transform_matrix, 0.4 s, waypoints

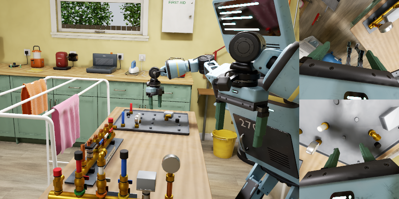R 162 -706 114, -2 10 -100, -98 -22 0, 61. L 487 209 323, 0 0 -100, 0 -100 0, 110. Base. Camera 984 629 556, -49 -84 -25, -87 50 4
right matrix: 0.220 -0.975 -0.019 0.162 -0.971 -0.221 0.096 -0.706 -0.097 -0.003 -0.995 0.114; gripper: 0.061
left matrix: 1.000 0.000 -0.003 0.487 0.000 -1.000 0.000 0.209 -0.003 0.000 -1.000 0.323; gripper: 0.110
base: 0.000 0.000 0.000

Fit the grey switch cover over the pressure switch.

right matrix: 0.598 -0.798 -0.078 0.023 -0.790 -0.603 0.109 -0.769 -0.134 -0.004 -0.991 0.068
left matrix: 1.000 0.000 -0.003 0.487 0.000 -1.000 0.001 0.210 -0.003 -0.001 -1.000 0.323
